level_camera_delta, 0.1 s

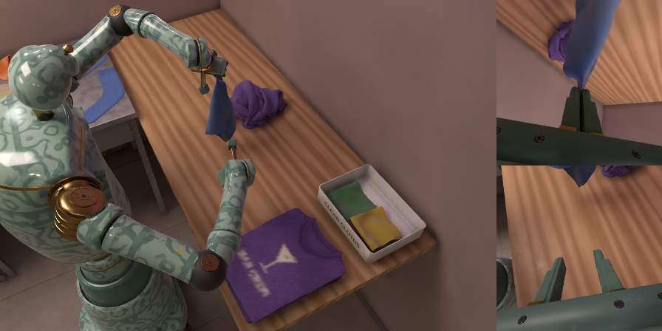R -78 997 813, -12 75 65, 93 -15 34, 40. L -128 803 1072, 19 78 59, -95 0 31, 2. Base. Camera 1984, -3 77 64, 100 3 0

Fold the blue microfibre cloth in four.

R500500500 L498501497500515500498
